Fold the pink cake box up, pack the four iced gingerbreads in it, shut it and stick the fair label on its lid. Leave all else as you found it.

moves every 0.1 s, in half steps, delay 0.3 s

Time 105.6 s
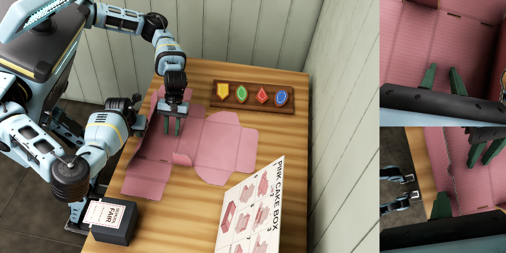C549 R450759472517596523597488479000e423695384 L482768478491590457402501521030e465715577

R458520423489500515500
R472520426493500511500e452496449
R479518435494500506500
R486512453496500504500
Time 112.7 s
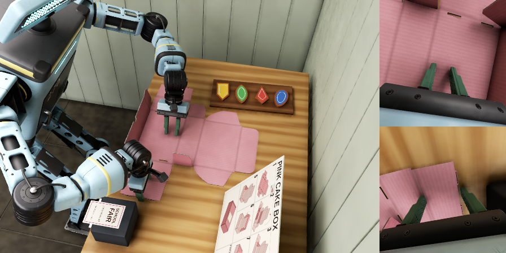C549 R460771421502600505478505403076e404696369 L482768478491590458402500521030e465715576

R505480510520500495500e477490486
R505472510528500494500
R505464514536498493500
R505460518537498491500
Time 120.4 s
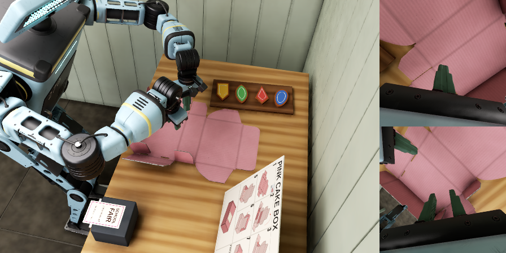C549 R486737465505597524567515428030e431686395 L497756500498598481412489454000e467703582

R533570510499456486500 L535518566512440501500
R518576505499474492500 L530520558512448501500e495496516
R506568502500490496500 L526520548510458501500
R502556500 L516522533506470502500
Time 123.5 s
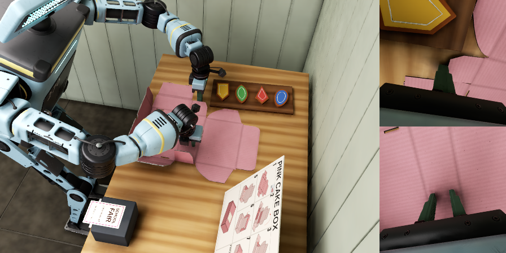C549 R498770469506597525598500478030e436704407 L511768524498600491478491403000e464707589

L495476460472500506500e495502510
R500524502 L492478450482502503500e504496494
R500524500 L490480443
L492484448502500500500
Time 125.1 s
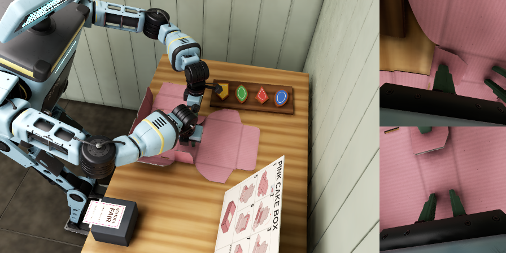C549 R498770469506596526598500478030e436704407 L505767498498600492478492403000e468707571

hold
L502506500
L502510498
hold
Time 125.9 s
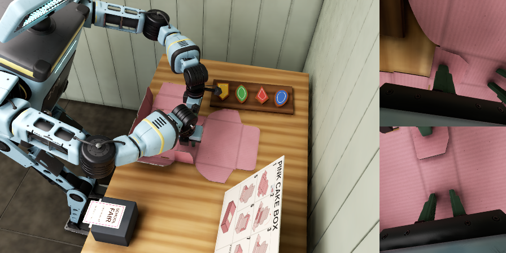C549 R498770469506596526598500478030e436704407 L505768498499600494478494403000e468707570

L502442500
L504434498
R500522500 L498436500
R498508500 L475446510502504500500
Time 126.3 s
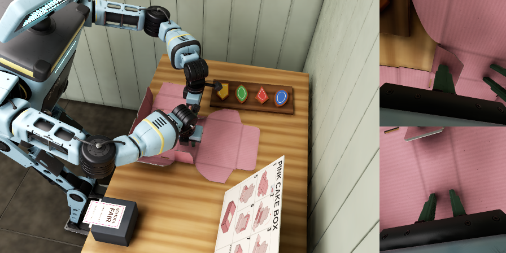C549 R498770469506596526598500478030e436704407 L505761499499600494478494403000e468704570

R494492500498500500540 L449458522502514500500
R482478503496500500540 L432468531502536500500e496482550
R470468504496500500540e499474482 L424476536502558500500e492484553
R456476503494500502540e494474478 L427486538504568500500e490490549
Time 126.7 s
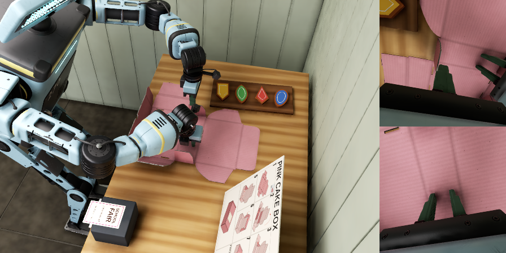C549 R498770469505597525598500478030e436703407 L501748500499600495475495403000e469698573

R450486504494500502540 L433490537504570498500e489492543
R448496504494500502540 L432494535504570500500e489494541
R448496504492500503540 L430494535504572500500
R452496502492500503500 L427498540502570502500
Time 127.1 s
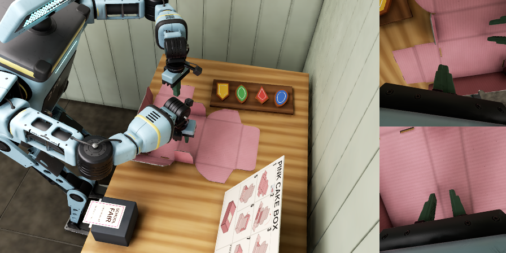C549 R492765469505597522598500478030e435699403 L487743507499600497443497418000e468695584

R456498503494500502500 L423504546500570504500
R460500503494500502500 L419510550500568506500
R464502503 L421512548500566506500
R468504500496498502500 L429518541500558506500
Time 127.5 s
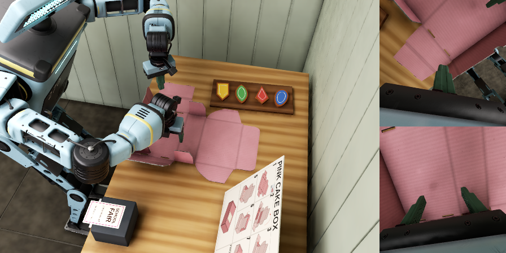C549 R479763470504599516597500478078e433697399 L470742517499600500406499465000e465694593

R472506500496500502500 L442524534500546504500e482506531
R480506501496500500500 L464530523500530504500e488508521
R486506501 L483532511500516502500
R492504501 L492522505
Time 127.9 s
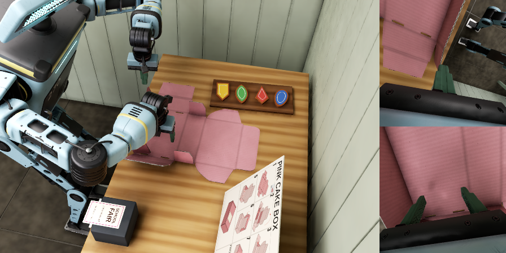C549 R472764470503599513598500478078e432697397 L454745526496600501401496511000e460696603

hold
hold
hold
R496520502 L500516498
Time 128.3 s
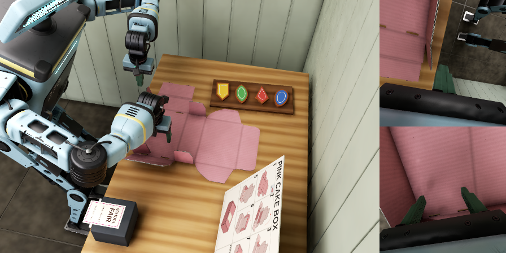C549 R469765470503599512598500478078e432697397 L450750529495600501403495522000e458698606

R492540503e500516504 L498532498
R492542501e500516504 L498540500
R498532498 L498542500
R498524498 L498540500
L506534498
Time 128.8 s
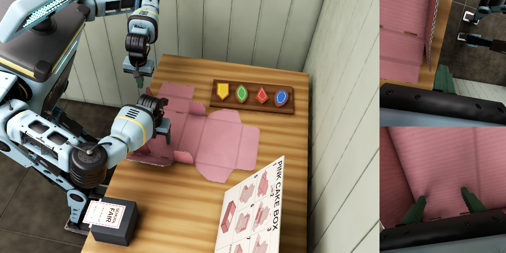C549 R468768471503599512598500478078e432699397 L450753529495600501403495522000e458700606

L526516494497500490500
L543496491494500478514
L545488491494500472500
L539488489494500472531
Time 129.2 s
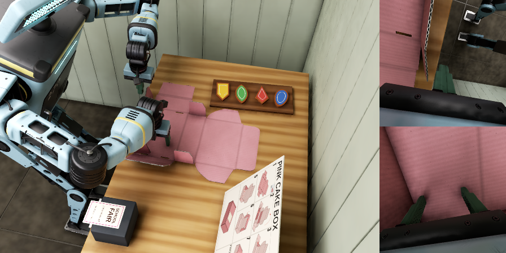C549 R468770471503599512598500478078e432700397 L450762529495600501403495522000e457705606

L533490484494500472500
L526492476494500474527e509496485
L513496465495500480500
L507496455497500488511
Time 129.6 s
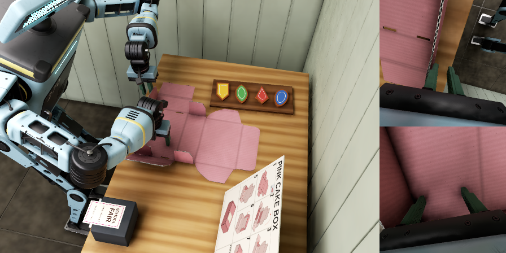C549 R468770471503599512598500478078e432700397 L458761527513599497403514522027e457704606

L496500448
L492502444500502498484
L488502447
L486502453500500500464
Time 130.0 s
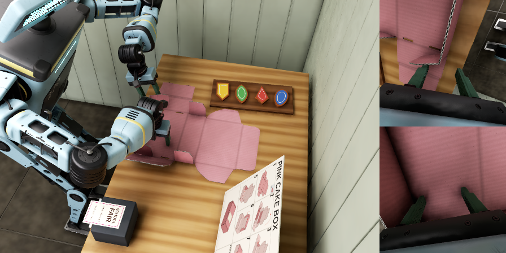C549 R468770471503599512598500478078e431699397 L461759520528596494406529521058e460705600

L487502465
L490502477500500500460
L493502486500500500460
L498502494500500502460
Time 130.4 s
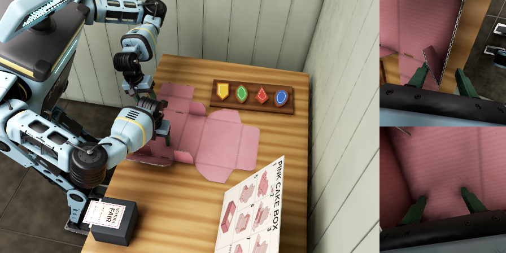C549 R468770471503599512598500478078e432699397 L459760509529596493407530521058e464708587

L500502498500502502466
L502502500
hold
L502500502500500500512
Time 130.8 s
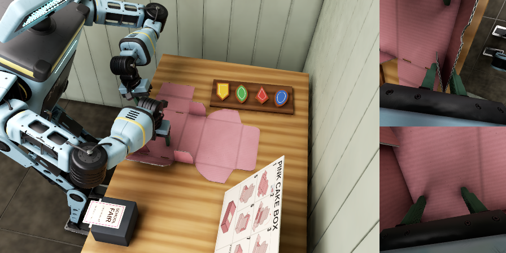C549 R468770471503599512598500478078e431699397 L457760505529596494407529521020e465709583

L500494504
L501484508500500500512
L499464516500500504500
L500446524501498510540e504462526
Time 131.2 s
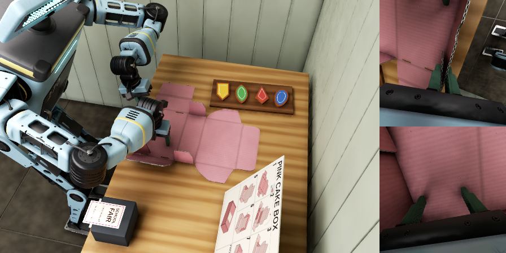C549 R468770471503599512598500478078e431699397 L457760505529596494407529521018e465709583

L505444536503492520540
L513452545504480530531
L534476550498456526500
L552500550495434516500
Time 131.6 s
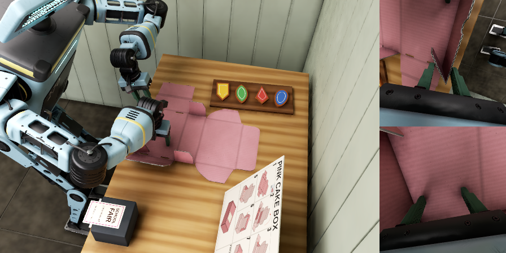C549 R468770471503599512598500478078e432699397 L456752509526596494406526521044e465704587

L558512552495422512500
L560512552495422510500
L562514552495420508500e475500544
L562514550495422508500e477498538
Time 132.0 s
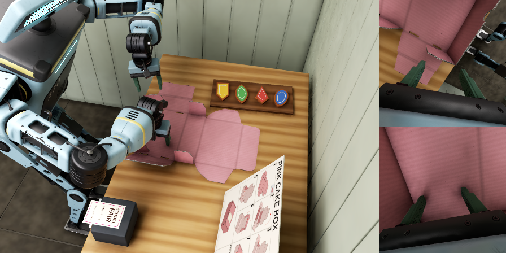C549 R468770471503599512598500478078e432699397 L461746518510599497401510497075e462700598

L560514548495422508500e478500534
L558516548495422508500e478502532
L558522546495426508500
L553530542497434508500
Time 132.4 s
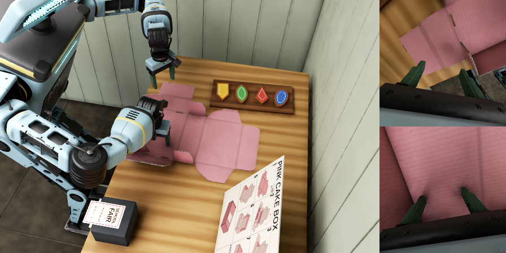C549 R468770471503599512598500478078e432699397 L476749531503600497424500435075e456701608

L532546526498460504500
L515556511500482500500
L504550502
L502536498
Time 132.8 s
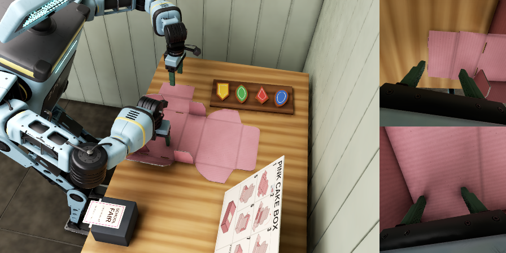C549 R468770471503599512598500478078e432699397 L488754540498600493470493405075e452702613

L502518500
hold
L502502500
hold
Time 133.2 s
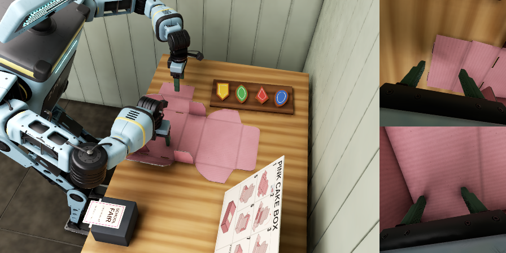C549 R468770471503599512598500478078e432699397 L489764542499600493478493403075e451706613

hold
hold
hold
L504502498
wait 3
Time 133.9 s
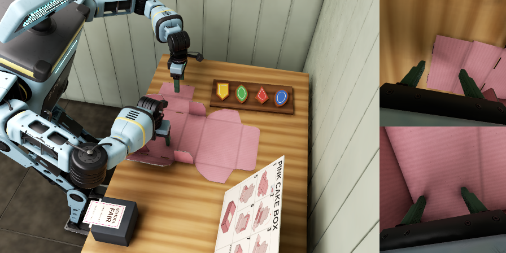C549 R468770471503599512598500478078e432699397 L489764542499600493478493403075e451707613

L502514500
L502528498
L500528498
R498524500 L500522496
R500524502 L499512488
